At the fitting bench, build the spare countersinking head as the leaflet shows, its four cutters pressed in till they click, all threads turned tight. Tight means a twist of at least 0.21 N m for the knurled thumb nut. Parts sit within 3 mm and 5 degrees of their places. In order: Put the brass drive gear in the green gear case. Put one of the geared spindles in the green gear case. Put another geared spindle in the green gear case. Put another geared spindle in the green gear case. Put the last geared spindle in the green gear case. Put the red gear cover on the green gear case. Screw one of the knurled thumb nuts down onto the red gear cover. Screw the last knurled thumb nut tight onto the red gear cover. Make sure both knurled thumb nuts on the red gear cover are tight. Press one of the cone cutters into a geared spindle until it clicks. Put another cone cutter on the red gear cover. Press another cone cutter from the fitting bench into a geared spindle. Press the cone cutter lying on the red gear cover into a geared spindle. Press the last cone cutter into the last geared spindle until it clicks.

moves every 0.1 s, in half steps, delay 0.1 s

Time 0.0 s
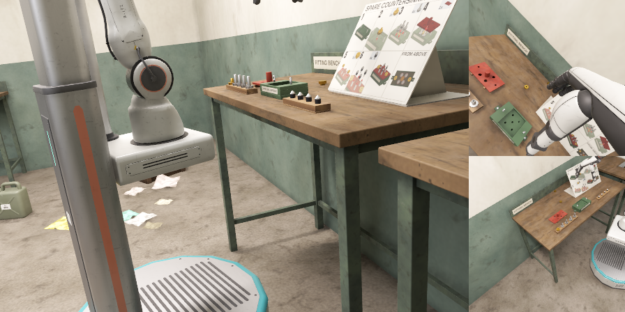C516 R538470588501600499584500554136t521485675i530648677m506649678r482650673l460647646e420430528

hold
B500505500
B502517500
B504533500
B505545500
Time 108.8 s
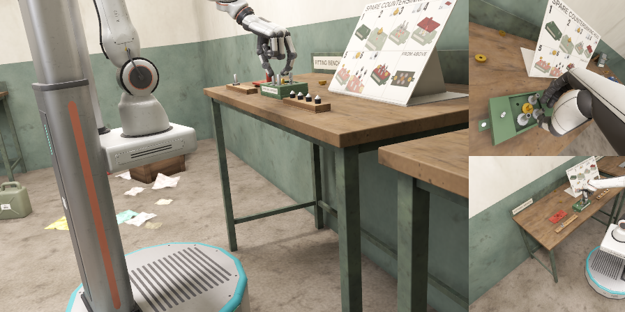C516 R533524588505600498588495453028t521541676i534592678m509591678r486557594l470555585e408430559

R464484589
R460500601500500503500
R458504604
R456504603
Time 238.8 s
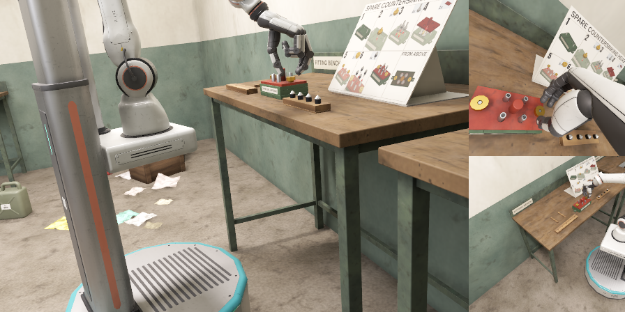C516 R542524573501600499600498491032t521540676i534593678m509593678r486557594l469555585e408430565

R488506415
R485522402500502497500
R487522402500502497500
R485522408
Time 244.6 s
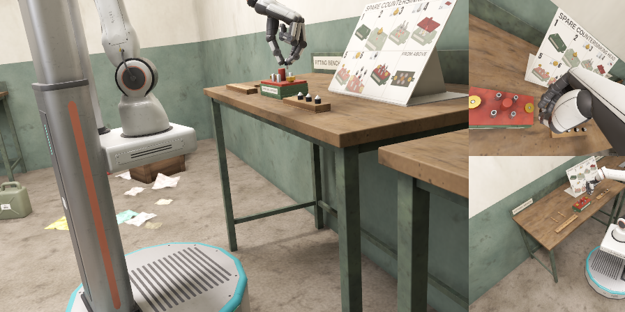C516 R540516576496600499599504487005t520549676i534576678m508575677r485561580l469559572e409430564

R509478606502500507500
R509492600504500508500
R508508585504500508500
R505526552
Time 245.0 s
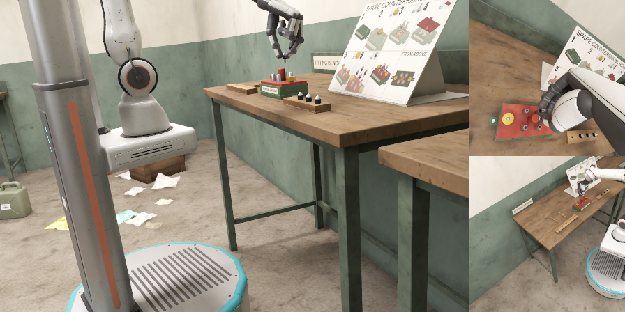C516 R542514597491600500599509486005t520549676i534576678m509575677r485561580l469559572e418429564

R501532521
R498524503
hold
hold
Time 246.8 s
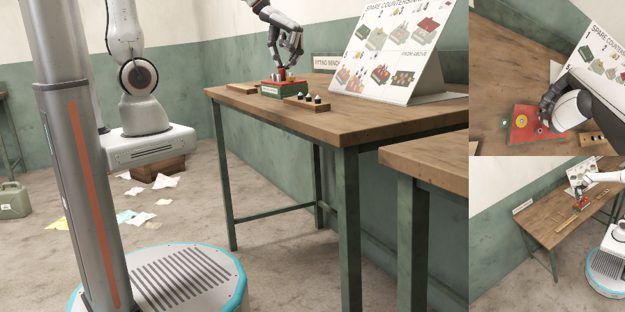C516 R542523600491600500599509486005t520549676i533576678m509574677r485561580l469559572e420429565

hold
R500512500t504516496i498488496m500496499l500500501
R500522500t504522493i497485494m500493497
R498528499t504523493
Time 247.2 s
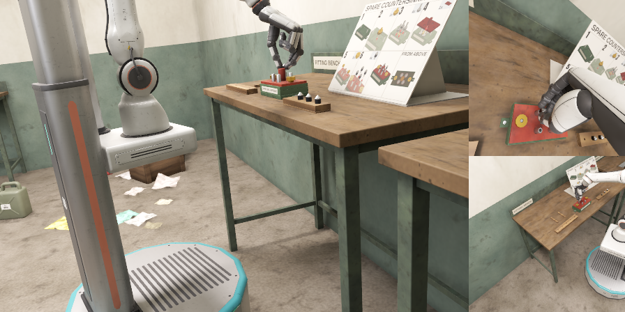C516 R542524600491600500599509486004t521550676i534575678m509574677r485561580l469559573e421429565

R498528499t504523492i496484493m499492496l501500500
R498524499t505524492i496485494m499493497
R498520499t504524492i496489496m499491496
R498504499
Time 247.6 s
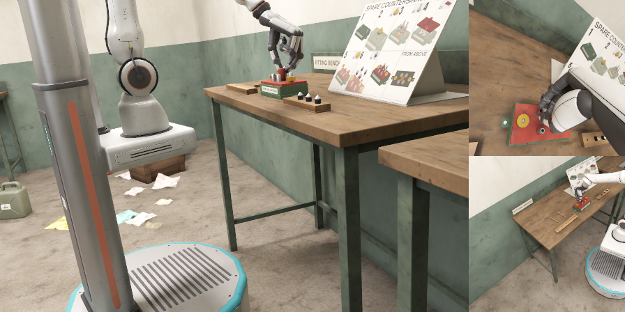C516 R542526600492600501599508486001t520549676i535573677m508572676r485561580l469559573e421429565

R498492499
R498492499
Ri497486494
hold
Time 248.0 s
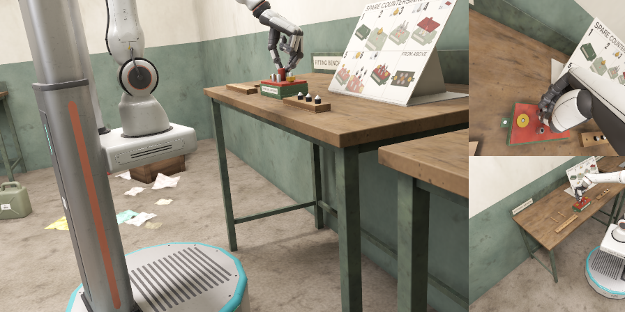C516 R542526600491600500599509486002t520550676i534575678m508572677r485561580l469559573e421429565

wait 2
Rt502517494i497491496m500493496
Rt501506499i499497499m500498499
Rt500499500i500501500m500501500l500500501
Rt500499500i500501500m500501500l500500501
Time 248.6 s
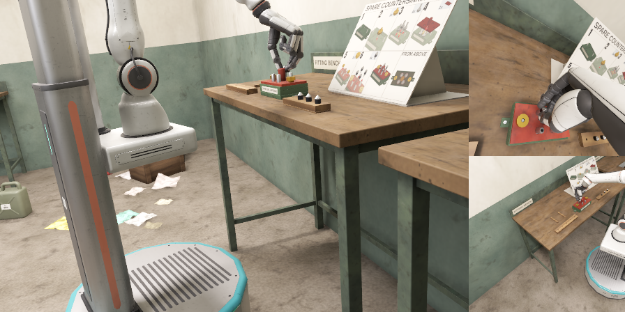C516 R542525600491600500599509486004t520549676i535575678m508573677r485561580l469559573e421429565

Rt500498500i500502500m500502500l501500500
Rt500498500m500502500l501500500
Rt500495500i500507500m500508500r500499502l501499501
R498498499t501490500i501517500m500518500r500500505l500499502
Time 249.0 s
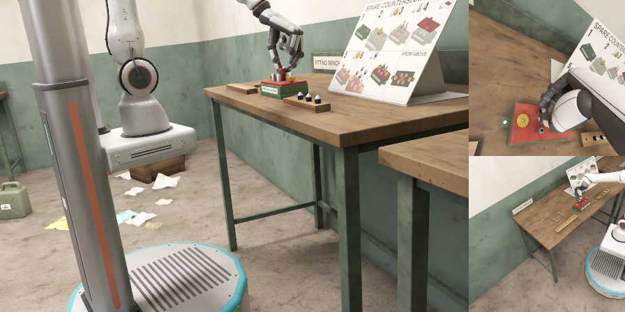C516 R542525600491600500599509486010t520546676i536579678m508577677r485561580l469559573e421429565

Ri499515500m500518501r500499506l501497505
Rt501495500i498509500m501511501r501495506l501498508
Rt500501500m501503501r501496506l501498507
Rr500500504l501499505
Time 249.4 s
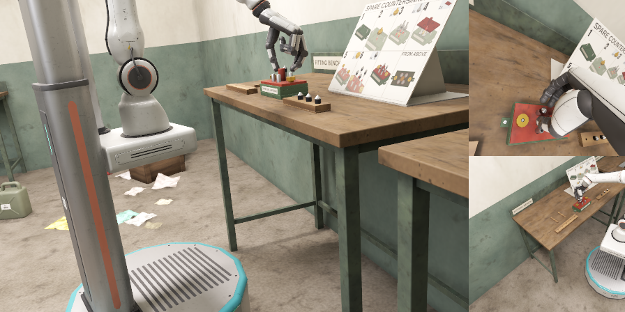C516 R542525600491600500599509486034t521538676i534593678m509594678r486557588l469556581e421429565

Rm500499500r500501505l501500503
Rr500500503l501500502
hold
Rr500499501
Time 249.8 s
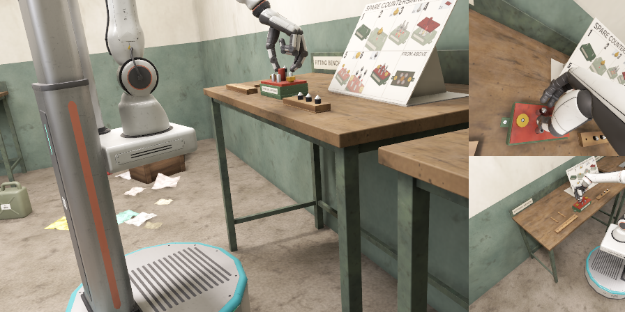C516 R542525600491600500599509486032t521540676i534593678m509593678r486557593l470555584e421429565

R500496500r500500501
R500480500
R499462494
R498452476498502499500
R498456453498504499500
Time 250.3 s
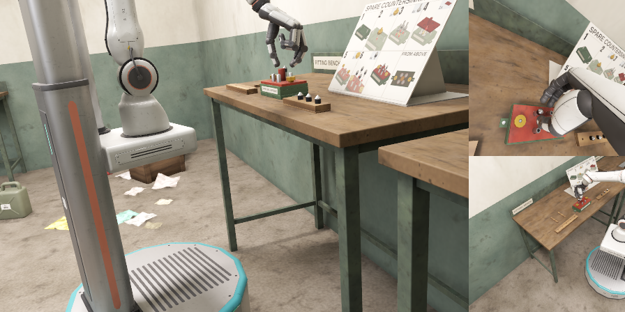C516 R542519598491600500599508486032t521540676i534593678m509593678r486557594l470555584e418429564

R497478425500506497500
R497506406499508494500
R497520396499508494500
R497520396498508493500
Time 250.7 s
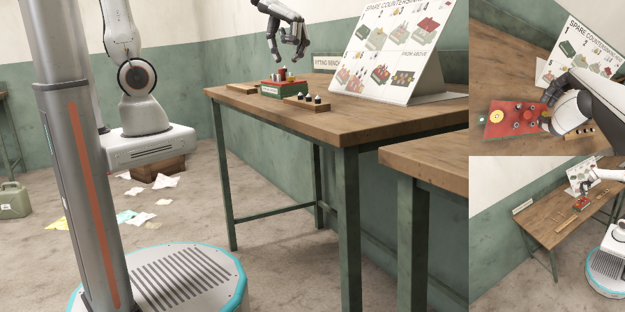C516 R542518579495600500598505481032t521540676i534593678m509593678r486557594l470555584e412429564

R497520396496508495500
R495522398496508495500
R497522396496508495500
R497520399498510493500
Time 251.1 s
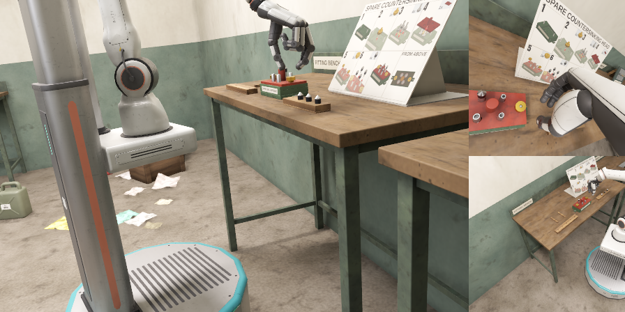C516 R541522557499600500597501475032t521540676i534593678m509593678r486557594l470555584e409430566

R497520399498510493500
R497522399496508495500
R496522404496508495500
R496522414496508495500
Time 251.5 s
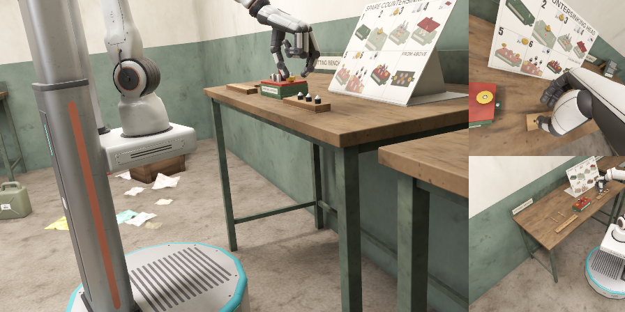C516 R541526536503600500595497469032t521540676i534593678m509593678r486557594l470555584e412429568

R498526440
R499530472497502498500
R499520492
hold
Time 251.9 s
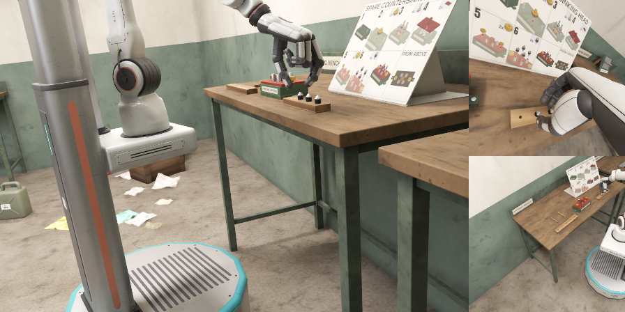C516 R541532527505600499594495467032t521540676i534593678m509593678r486557594l470555584e416429567

hold
hold
hold
hold
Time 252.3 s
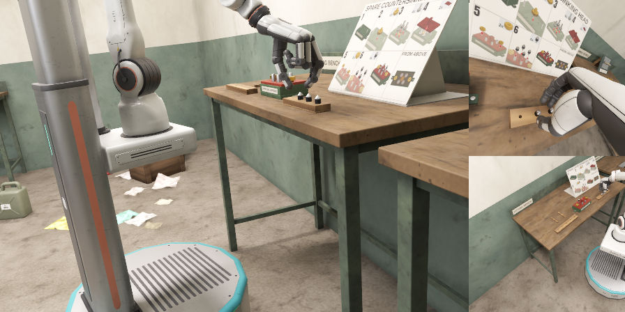C516 R541532527505600498594495467032t521540676i534593678m509593678r486557594l470555584e415429567

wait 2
R500516500
R500532500
R499538502
R500532500
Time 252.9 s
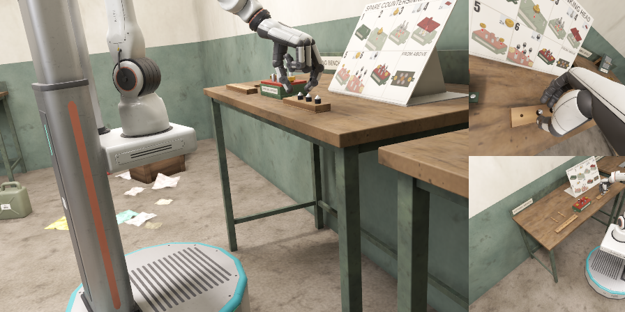C516 R541536527504600498594495467032t521540676i534593678m509593678r486557594l470555584e418429566

R500520500
hold
hold
R499500502m500501501
R499498502t501500500
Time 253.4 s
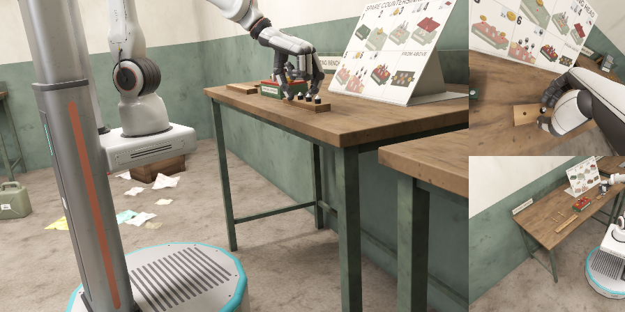C516 R541539527505600498594495467032t521540676i534593678m509592677r486557594l470555584e419429566

hold
R500498500m500501500
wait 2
Rt500504500i500495500m500495500
hold
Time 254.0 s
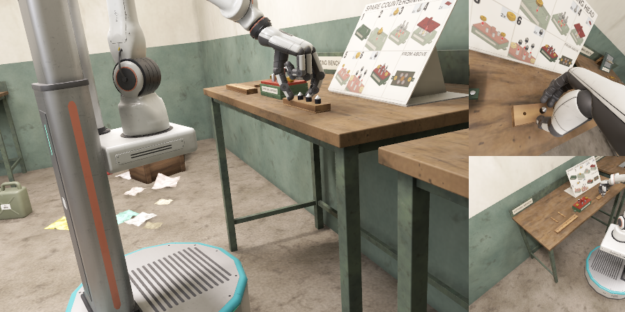C516 R541539527505600498594495467031t522540676i534592678m509593678r486557594l470555584e419429566

Rt500504500i500494500m500495500
Rt500499500i500494500m500495500
Ri500494500m500495500
Ri500494500m500495500
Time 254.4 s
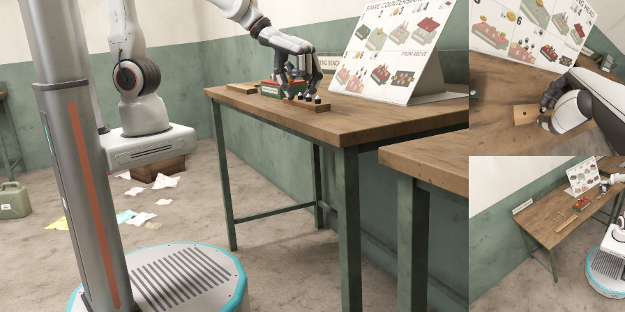C516 R541539527505600498594495467022t521541677i534584678m509585678r486557594l470555584e419429566

Ri500494500m500495500
Ri500494500m500495500
Ri500493500m500495500
Ri500494500m500494500
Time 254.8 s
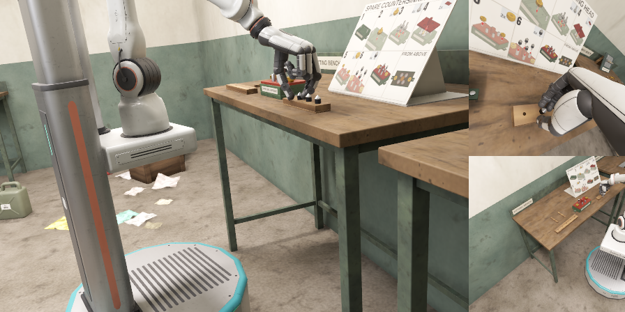C516 R541539527505600498594495467017t521540677i534578679m509579678r486557594l470555584e419429566

Ri499498499m500494500
Rt500505499i499497498m500499499
Rt500509498i499496498m500499498r500500497l500500498
Rt501513497i499494498m500498497r500500496l501500496
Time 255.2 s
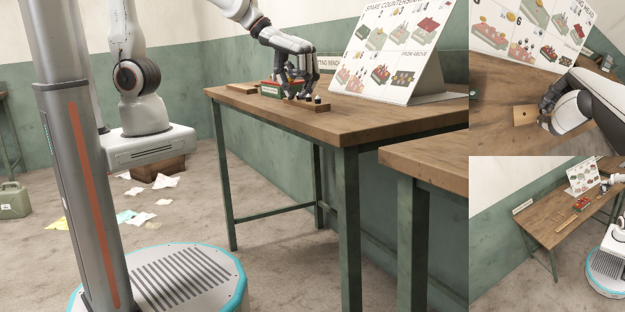C516 R541539527505600498594495467012t521542676i534575678m509576677r486557593l470556584e419429566

Rm500496498r500500496l501501496
Ri498494498r500500496l501501496
Rt503511498i498494498r500500496l501501496
Rr500501496
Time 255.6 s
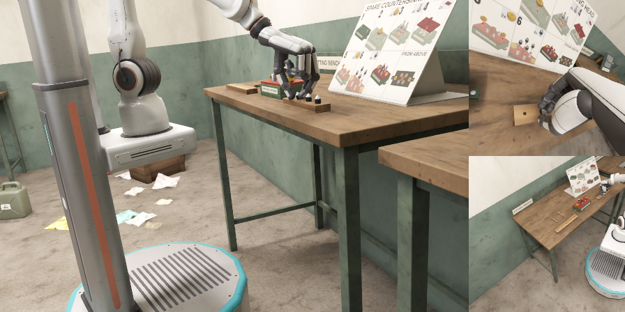C516 R541539527505600498594495467010t520543676i534574678m509575677r486557587l470557579e419429566

Rr499501496l500501497
Rt504511497r499501496l500501497
Ri498494498r499501496l500501497
Rr500501497l500501497
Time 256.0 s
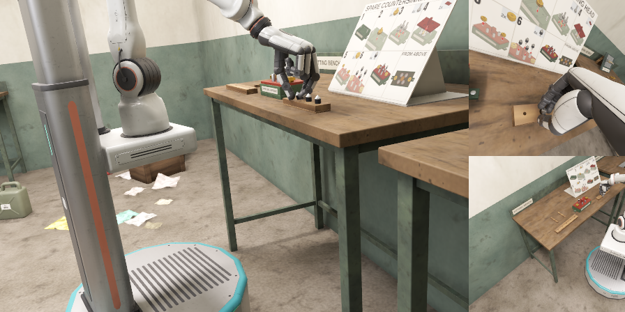C516 R541539527504600498594495467009t520543676i534574678m509575677r486558582l470558575e419429566

Rr500502498l500501498
Rt504512497r500502498
Rl500501499
Rt505512497m499498499r499502499
Ri499493497
R500500500500502500500
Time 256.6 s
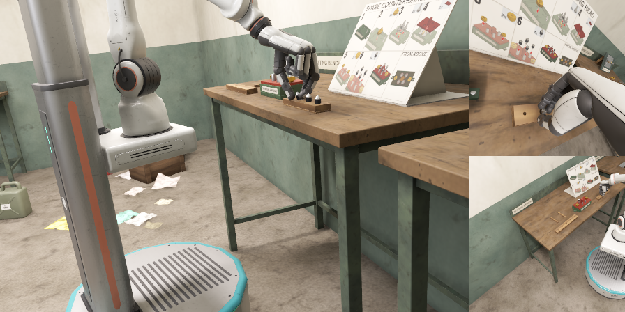C516 R541539527505600498594495468009t520543676i533573678m508575677r485561579l469560572e419429566

Rm500498500
Ri498494498
Rt502512497i498495498m500498499r501500500
Rt502508498i499496499l499500500
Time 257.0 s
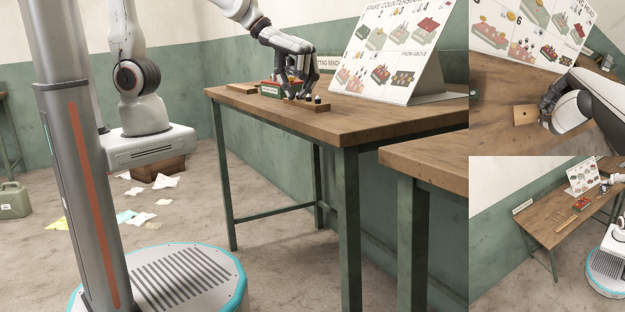C516 R541539527504600498594495467009t520543676i534573678m508574677r486561580l469560572e419429566

Rt501502500i500499500m500500499
Rt500499500i500501500m500501500
Rt500498500m500502501
Rt500498500i500502500m500503501r499500500l501500500
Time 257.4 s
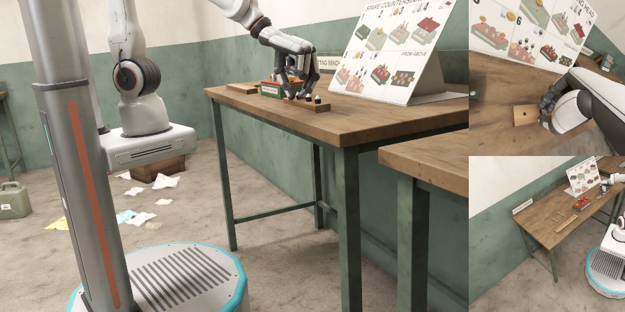C516 R541539527504600498594495467011t519542676i534574678m508575677r486561580l467560572e419429566

Rt500497500i500503500m500503500
Rt501494500i501512501m500510500r499499502l501500502
Rt501492500i502519500m500515501l502496504
Rt502496500i500516499m500514501r500497508l501498504
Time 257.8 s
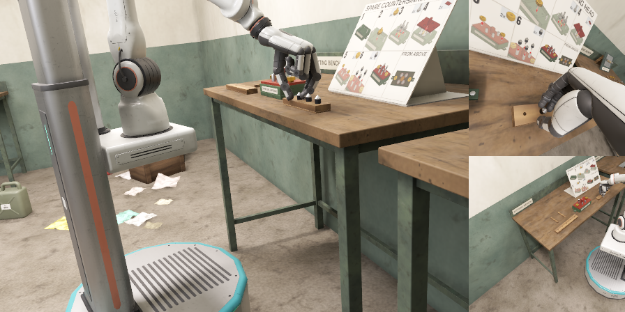C516 R541539527505600498594495467027t520536676i535585678m508585677r485560581l468559574e419429566

Rt501501500i498513499r500498505l501498507
Rt501504500i498503500r500499504l501499505
Rt500505500i499499501r500500503l501500503
Rt500503500l501500502
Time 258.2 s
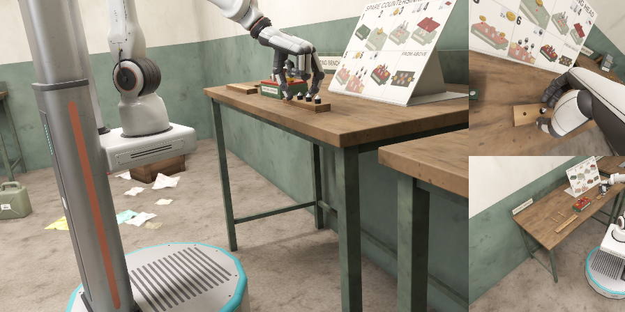C516 R541539527504600498594495467034t521538676i533595678m508593678r486558588l469556580e419429566

Rr500500503l500500502
R500496500r500500503l500500502
R500484500r500500503l500500502
R499472502r500500503
R497468500r500499502l501499501
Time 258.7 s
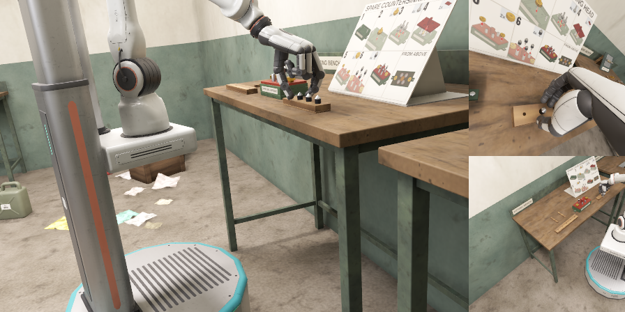C516 R541537527505600498594495467032t521539677i533593678m508593678r486558592l469556583e417429566

R497474500l501499501
R500484500
hold
hold
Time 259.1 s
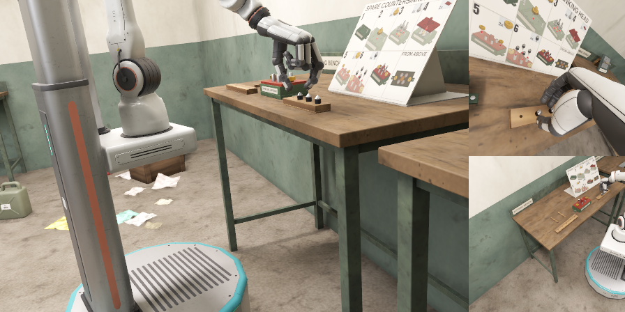C516 R541532527505600498594495467032t521539677i533593678m508593678r486557593l470555584e416429567

hold
R499514502
R497530500
R497536500
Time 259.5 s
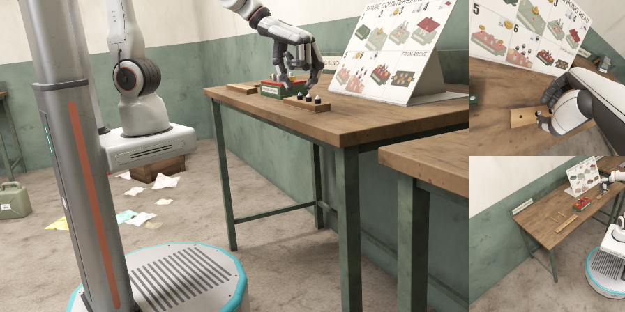C516 R541535527504600498594495467032t521539677i533593678m508593678r486557593l470555584e417429566

R497528500498500499500
R499516502
R500504500
Rm501501501
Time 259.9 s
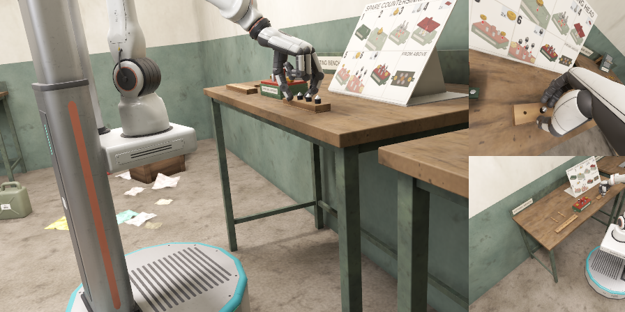C516 R541539527505600497594494467032t521539677i533593678m508593677r486557593l470555584e419429566

hold
hold
R499500502t500501500
R499498502
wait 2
Rt500505500i500495500m500495500
R500498500
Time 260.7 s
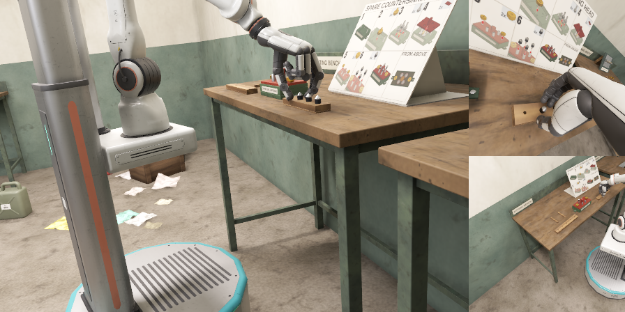C516 R541539527505600497594495467031t521540677i533593678m509593678r486557593l470555584e418429566

Ri500494500m500494500
Rt500499500i500494500m500494500
Rt500499500i500495500m500494500
Ri500494500m500494500
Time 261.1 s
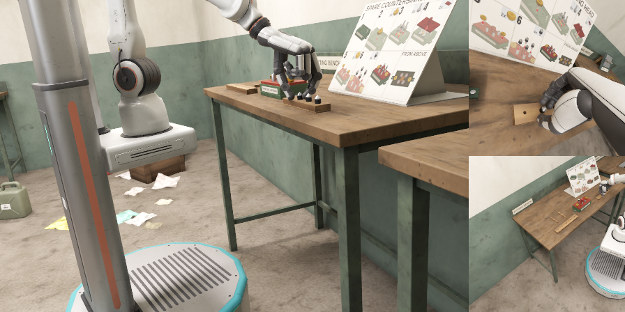C516 R541539527505600497594495467021t521543677i533585678m509585678r486557593l470555584e418429566

Ri500494500m500494500
Ri500494500m500494500
Rm500494500
Rt500502499i500498499m500499499
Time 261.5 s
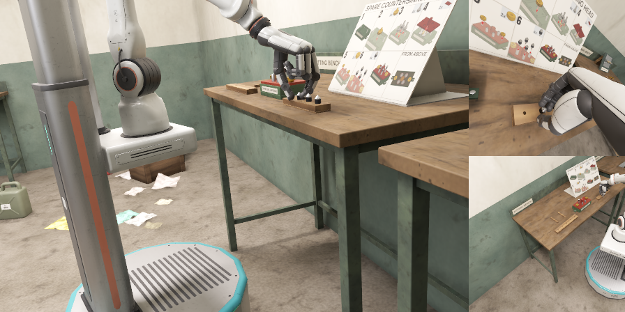C516 R541539527505600497594494467014t521543677i534579679m509578679r486557593l470555584e418429566

Rt501507498i500497498m499498498r500500499l500500499
Rt501511498i499496498m499497498r500500496l501500496
Rt501512497i499495498m499496498r500500496l501501496
Rr500500496l501501496
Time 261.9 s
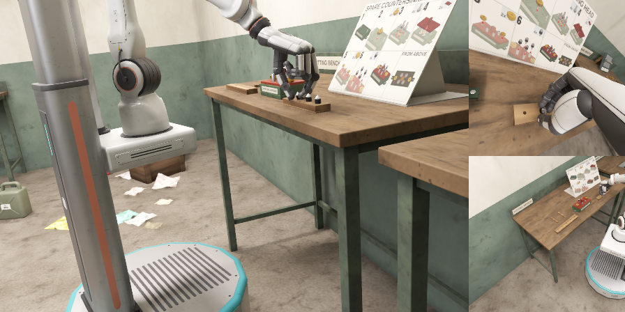C516 R541539527505600497594495467010t520545676i534578677m509576677r486557591l470555582e418429566

Rt502511498i499494499m500496499r500500496l501501496
Rt503511498m500497499r500501496
Rr500501496l500501497
Rt503511497r500501496l500501497
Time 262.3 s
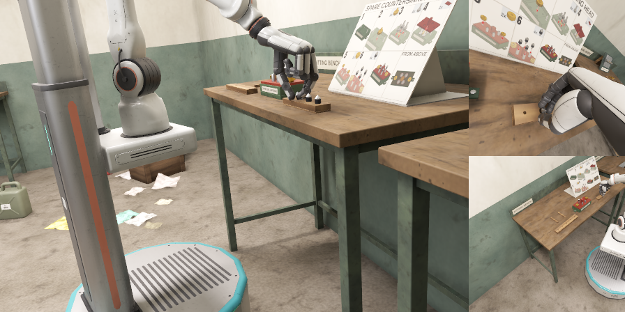C516 R541539527505600497594495467008t519546677i534577678m508574677r486557586l470557577e418429566

Rr500501496l500501497
Rr500501496l500501497
Rr499501497
Rr499502498l500501498
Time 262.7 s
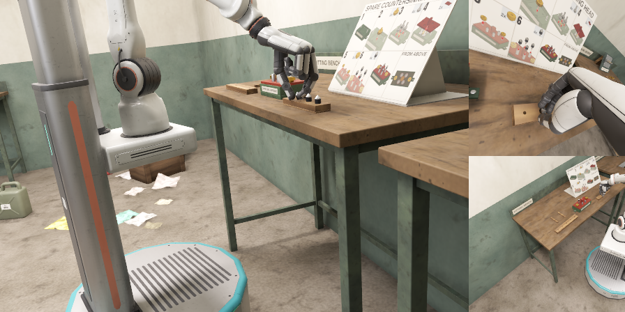C516 R541539527505600497594495467008t519546676i534576678m508573676r486558581l469558573e418429566

hold
hold
R502482501r500502499
R502462504
R500444520502502501500t502509498i498493498m500496499
